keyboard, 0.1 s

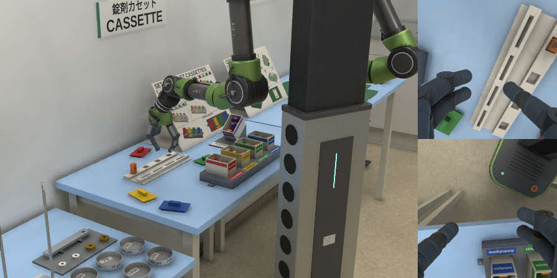R 399 706 2050, -1 100 -1, -55 -1 -84, 68, tips 0 -43 145, 12 42 147, -12 42 147. L -160 748 1933, 8 100 -2, -95 9 31, 36, tips 0 27 146, 12 -26 146, -12 -26 147. Base. Camera 860, 0 35 94, 100 0 0

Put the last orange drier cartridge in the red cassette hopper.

L> a23 f6 s2 q1 x1
